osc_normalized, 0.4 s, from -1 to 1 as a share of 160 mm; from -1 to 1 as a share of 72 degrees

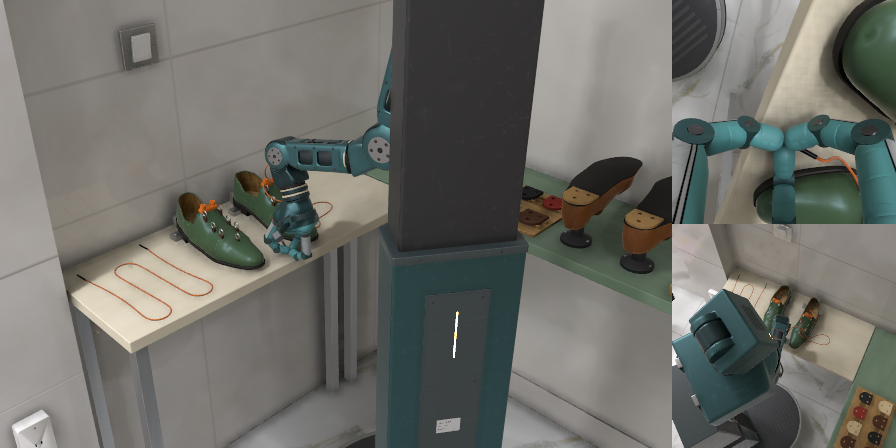R 277 240 5, 21 13 -97, 86 44 25, 3, tips 0 -10 136, 8 5 136, -9 5 136. Base. Camera -1231 386 934, 86 -14 -49, -17 -99 -1

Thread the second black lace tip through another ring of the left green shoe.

[0.000, 0.000, 0.000, 0.000, 0.000, 0.000, 0.83, 0.000, -0.014, 0.007, 0.014, 0.007, 0.006, -0.015, 0.014, 0.008, 0.000, 0.000, 0.000]
